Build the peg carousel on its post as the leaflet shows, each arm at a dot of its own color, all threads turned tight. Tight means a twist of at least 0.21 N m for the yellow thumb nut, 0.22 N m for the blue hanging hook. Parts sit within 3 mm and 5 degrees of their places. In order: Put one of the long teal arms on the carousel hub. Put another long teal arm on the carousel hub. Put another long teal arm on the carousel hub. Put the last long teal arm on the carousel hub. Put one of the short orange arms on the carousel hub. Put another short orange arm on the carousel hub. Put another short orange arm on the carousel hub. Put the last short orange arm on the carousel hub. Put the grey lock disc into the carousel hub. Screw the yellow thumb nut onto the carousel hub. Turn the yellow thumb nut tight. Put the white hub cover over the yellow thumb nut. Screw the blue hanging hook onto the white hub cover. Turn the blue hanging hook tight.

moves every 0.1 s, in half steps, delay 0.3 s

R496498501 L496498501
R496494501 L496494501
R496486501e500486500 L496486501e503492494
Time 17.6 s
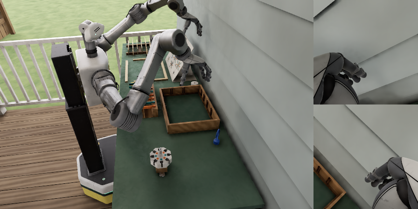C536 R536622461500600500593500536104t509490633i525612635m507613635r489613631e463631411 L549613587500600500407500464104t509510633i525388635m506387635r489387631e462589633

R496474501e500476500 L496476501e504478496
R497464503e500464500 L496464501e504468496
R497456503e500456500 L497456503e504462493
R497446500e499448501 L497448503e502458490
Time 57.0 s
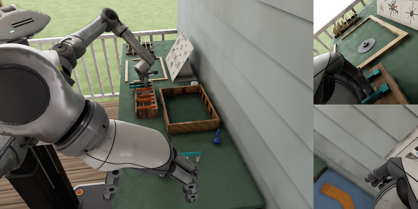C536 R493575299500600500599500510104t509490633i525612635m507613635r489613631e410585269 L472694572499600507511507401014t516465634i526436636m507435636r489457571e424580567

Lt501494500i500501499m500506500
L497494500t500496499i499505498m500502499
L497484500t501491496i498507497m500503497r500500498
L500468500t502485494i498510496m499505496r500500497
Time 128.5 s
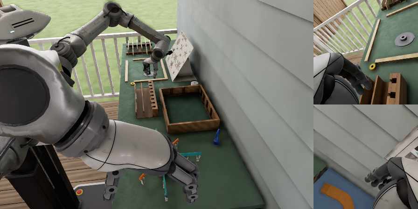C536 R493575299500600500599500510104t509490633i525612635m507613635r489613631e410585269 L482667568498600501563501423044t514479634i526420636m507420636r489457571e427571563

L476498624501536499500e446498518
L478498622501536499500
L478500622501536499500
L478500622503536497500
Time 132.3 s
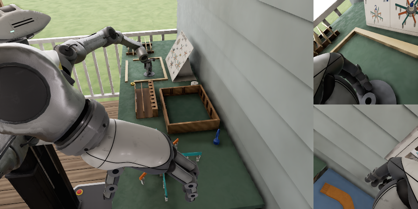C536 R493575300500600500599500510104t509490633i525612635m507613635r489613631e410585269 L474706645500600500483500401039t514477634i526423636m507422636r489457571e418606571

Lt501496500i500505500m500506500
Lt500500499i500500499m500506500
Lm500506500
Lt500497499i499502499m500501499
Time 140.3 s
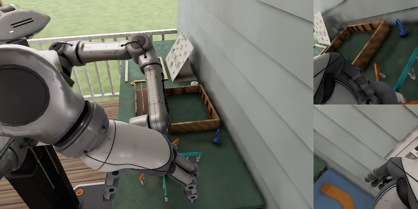C536 R493575299500600500599500510104t509490633i525612635m507613635r489613631e410584269 L496675411501600502459502409022t515472634i525434635m507434635r489453560e479583460

L499520501t499490498
L499516501t499490498
L497512503t499490498
L497510503t499490498
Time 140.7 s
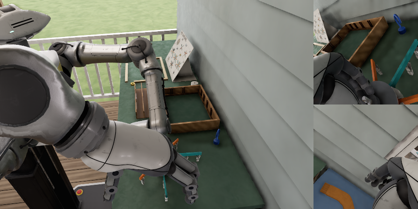C536 R493575299500600500599500510104t509490633i525612635m507613635r489613631e410584269 L496681411501600502459502409022t515471634i526433635m507434635r489453560e479586459

Lt499490498
Lt499490498
Lt499490498
Lt499490498
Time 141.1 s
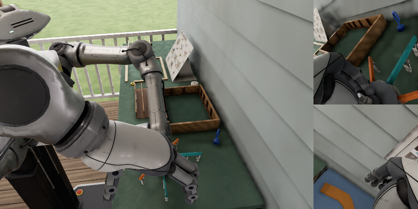C536 R493575299500600500599500510104t509490633i525612635m507613635r489613631e410584269 L496684411501600502459502409022t515471635i526433635m507434635r489453560e480589458

Lt499492498i499506498m500501500
Lt500497500i500502500
Lt500501500i500499500m500499500
hold
Lt500501500i500499500m500499500
Lt500501500i500499500m500499500
Lt500503500i500497500m500497500
Lt499505500i500492500m500492500r500501503
Lt499506500i500491500m500490500r500501505
Lt500503500r500501506
Lt500500499r500501506
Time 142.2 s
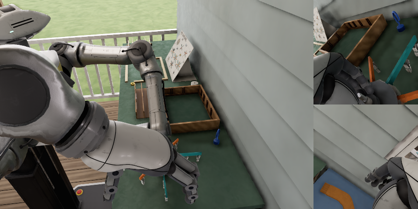C536 R493575299500600500599500510104t509490633i525612635m507613635r489613631e410584269 L496683411501600502459502409027t514474635i526430636m507431636r489453560e480589458

Lr500501505
L497496500t500499500r500502504
L497482500
L497464503
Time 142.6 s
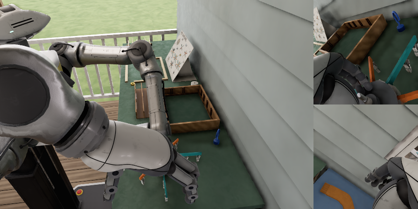C536 R493575299500600500599500510104t509490633i525612635m507613635r489613631e410584269 L496683411501600502459502409041t514478634i526422636m507422636r489455567e480589458

L495444513500498500500
L492434527500494500500
L482446563500484500500
L473466597500474500500
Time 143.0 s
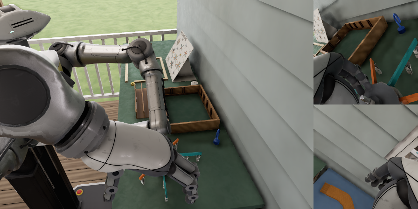C536 R493575299500600500599500510104t509490633i525612635m507613635r489613631e410584269 L496678411501600502459502409040t514478634i526422636m507421636r489457571e479584460

L469484616500470500500
L468496621501470501500
L466500619501468501500
L466500619501468501500
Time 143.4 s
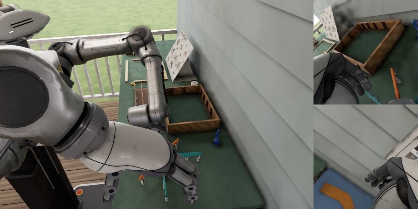C536 R493575299500600500599500510104t509490633i525612635m507613635r489613631e410584269 L493669423502600501469502405040t514478634i526422636m507421636r489457571e480577471

L468500618501468501500e483490598
L466500619501468501500
L466500619501468504500
L466500619501468504500
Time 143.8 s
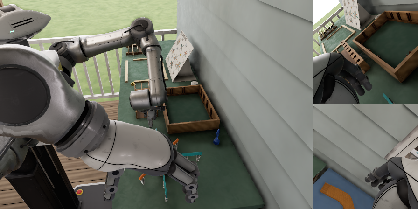C536 R493575299500600500599500510104t509490633i525612635m507613635r489613631e410585269 L486668449502600501492501400040t514478634i526422636m507421636r489457571e479576494

L466500619501468501500
L466500619501468501500
L466500619501468501500
L468500621501468501500e429492594
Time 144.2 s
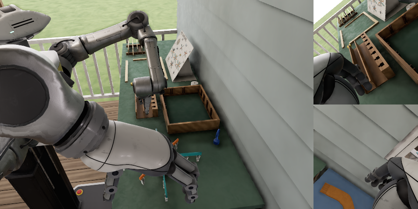C536 R493575299500600500599500510104t509490633i525612635m507613635r489613631e410585269 L479668474500600501515501401040t514478634i526422636m507421636r489457571e472574518

L466502619501468499500e424490585
L467500616501468499500e420492578
L468498618501470501500
L468498618501470501500
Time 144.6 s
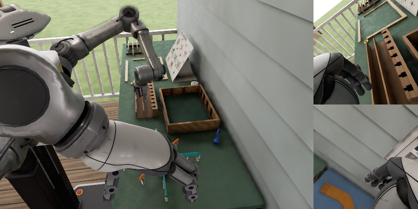C536 R493575299500600500599500510104t509490633i525612635m507613635r489613631e410585269 L472668500500600500539501408040t514478634i526422636m507421636r489457571e457572541

L467500616500468500500
L468500618500468500500
L468500618503470500500
L468500615503470500500e427498530
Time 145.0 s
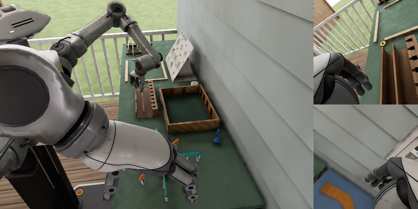C536 R493575299500600500599500510104t509490633i525612635m507613635r489613631e410585269 L465668526500600500559501419040t514478634i526422636m507421636r489457571e437571558

L468500615501470499500e430498525
L468498615501470499500e439502519
L467498616501470499500
L468500615501470499500
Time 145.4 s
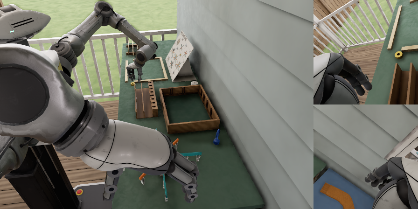C536 R493575299500600500599500510104t509490633i525612635m507613635r489613631e410585269 L458668552499600500577500436040t514478634i526422636m507421636r489457571e417571568

L469506614503470500500
L471516609503470500500
L477546593501470499500
L484576570501472499500
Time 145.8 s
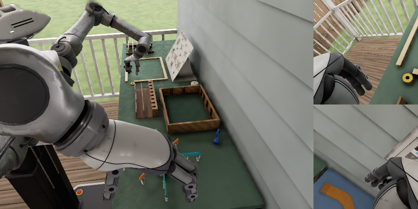C536 R493575299500600500599500510104t509490633i525612635m507613635r489613631e410585269 L451668578500600499590500456040t514478634i526422636m507421636r489457571e404572571

L492592538501480499500e551546499
L497592511501488499500e548544496
L499572499e537536496
L499546496
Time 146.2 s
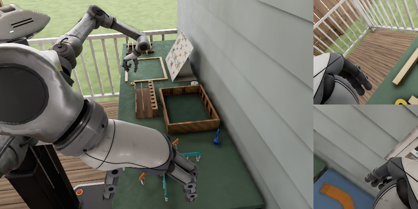C536 R493575300500600500599500510104t509490633i525612635m507613635r489613631e410585269 L445681599499600499598500480040t514477634i526421636m507421636r489457571e408581572

L499522496501500499500
hold
L500500497
hold
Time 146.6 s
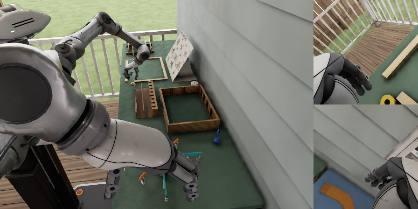C536 R493575300500600500599500510104t509490633i525612635m507613635r489613631e410585269 L445694600499600500599500483040t514477634i526421636m507421636r489457571e413586572

hold
hold
L497498497
L499498496
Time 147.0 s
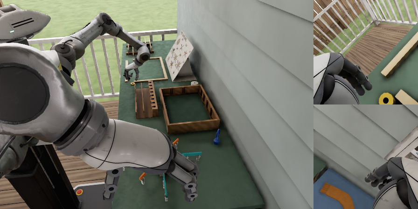C536 R493575300500600500599500510104t509490633i525612635m507613635r489613631e410585269 L445695600500600500599500483040t514477634i526421636m507421636r489457571e414587572

hold
hold
hold
L494514511t500502500i500498500m500498500
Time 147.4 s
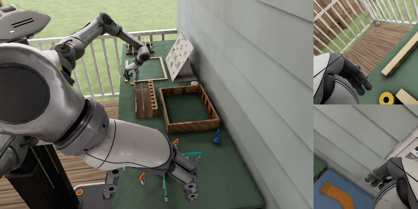C536 R493575299500600500599500510104t509490633i525612635m507613635r489613631e410585269 L446695599500600500599500483040t514477634i526421636m507421636r489457571e414587572

L491532522
L489542524
L491542520
L494534511
L496524504
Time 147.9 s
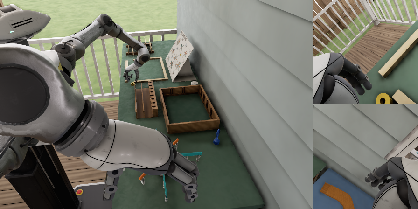C536 R493575299500600500599500510104t509490633i525612635m507613635r489613631e410585269 L445699602500600500599500483043t514479634i526420636m507420636r489457571e415589572

L499512499
hold
hold
hold
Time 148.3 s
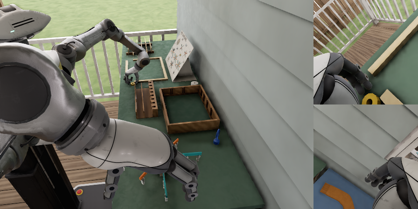C536 R493575300500600500599500510104t509490633i525612635m507613635r489613631e410585269 L444707605500600500599500483044t514479634i526420636m507419636r489457571e418595571

L497498500t501495500i500505500m500504500
Lt501494500i500506500m500506500
Lt501494500i500506500m500506500
Lt501495500i500506500m500506500
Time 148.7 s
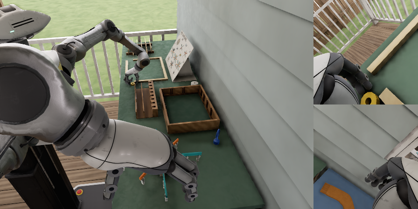C536 R493575300500600500599500510104t509490633i525612635m507613635r489613631e410585269 L444707605500600500599500483043t514479634i526420636m507420636r489457571e418596571

Lt501495500i500506500m500506500
Lt501495500i500507500m500506500
Lt500500499i500502500m500503500
Lt500495499i499503499m500502499
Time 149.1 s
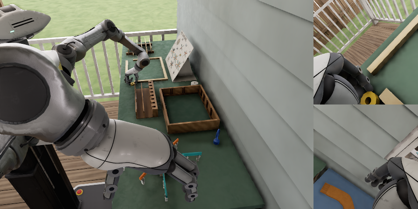C536 R493575300500600500599500510104t509490633i525612635m507613635r489613631e410585269 L444707605500600500599500483028t515472634i526428636m507428636r489457571e418596571

Lt501489497i499504498m499503498r500499497
Lt501486497i499506498m499505498r500500497
L499492499t501487497m500505498r500500497
L499482499t501488497i499507498r500500497
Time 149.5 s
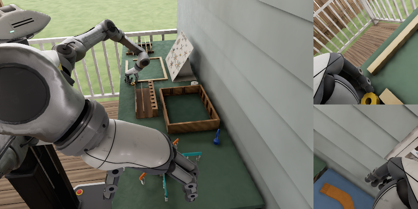C536 R493575300500600500599500510104t509490633i525612635m507613635r489613631e410585269 L444707605500600500599500483025t515472634i526430636m507430636r489457571e418596571

L497468500t501488497r500500497
L497456500t501488497r500500497
L499436499500498500500t501488497r500499497
L499412499500492500500t501488497r500499497
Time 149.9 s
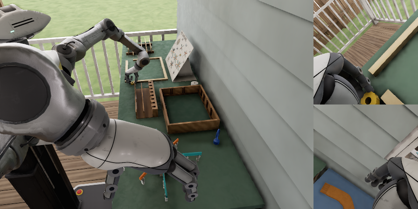C536 R493575300500600500599500510104t509490633i525612635m507613635r489613631e410585269 L444705605500600500599500483024t515470634i526430636m507431635r489456566e417594571

L499394499500486500500t501488497r500499497
L500384494500480500500t501488497r500499498e466446499
L505386476499476501500t501488497
L513398449499474501500t501488497r500498499
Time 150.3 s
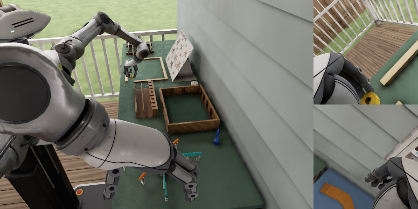C536 R493575300500600500599500510104t509490633i525612635m507613635r489613631e410585269 L444686605501600500599500489024t515470634i526430636m507431635r489455562e409583573

L521424423499474501500t500488497
L527452400499474501500t500488497
L532474388499474501500t500488497
L533486384499474501500t500488497
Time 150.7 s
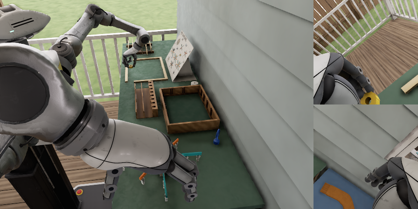C536 R493575300500600500599500510104t509490633i525612635m507613635r489613631e410585269 L446666597501600501600499505024t515470634i526430636m507431635r489454561e403575572

L532492382497474503500t500488497e531496493
L532494382496474501500t500488497e537494490
L532492382497474500500t500488497
L531492384497474500500t500488497
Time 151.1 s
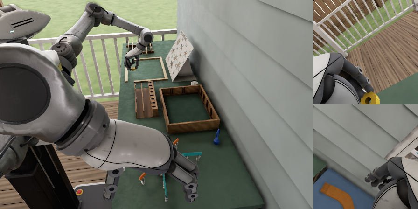C536 R493575300500600500599500510104t509490633i525612635m507613635r489613631e410584269 L454660570500600501596500526024t515470634i526430636m507431635r489453560e406573571

L532492382497474500500t500488497
L532492382497474500500t500488497
L532492382497474500500t500488497e547498483
L532492382497474500500t500488497e550496480
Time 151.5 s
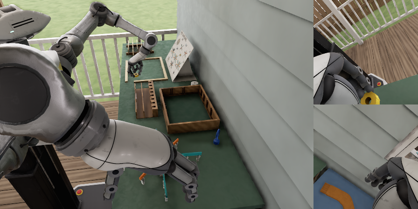C536 R493575299500600500599500510104t509490633i525612635m507613635r489613631e410585269 L462659544500600501590500544024t515470634i526430636m507431635r489453560e413573569

L532492382497474500500t500488497e553498478
L532492382497474497500t500488497e552498476
L531492384497474497500t500488497
L531492384497474500500t500488497
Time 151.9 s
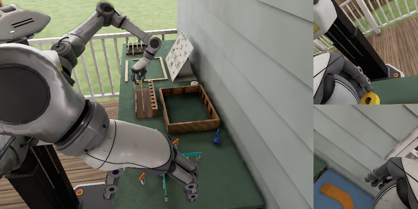C536 R493575299500600500599500510104t509490633i525612635m507613635r489613631e410585269 L468657522499600501581500559024t515470634i526430636m507431635r489453560e421572566

L531492384497474500500t500488497
L531492381496474498500t500488497
L532492382496474498500t500488497e561496454
L532492382497474497500t500488497
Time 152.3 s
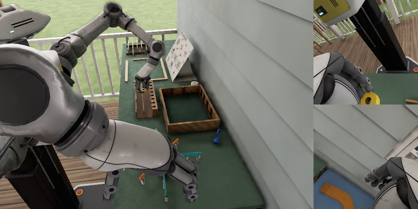C536 R493575299500600500599500510104t509490633i525612635m507613635r489613631e410585269 L476656496499600502568499573024t515470634i526430636m507431635r489453560e434572560

L531492384497474497500t500488497
L531490384497474497500t500488497
L531492384497474500500t500488497
L531492384497474500500t500488497
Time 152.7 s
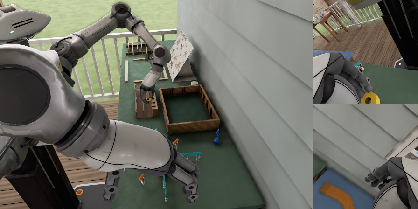C536 R493575299500600500599500510104t509490633i525612635m507613635r489613631e410585269 L483654470500600501553499585024t515470634i526430636m507431635r489453560e447571550

L532492385497474497500t500488497
L531492384497474497500t500488497
L529492388497476497500t500488497
L526492396497478497500t500488497
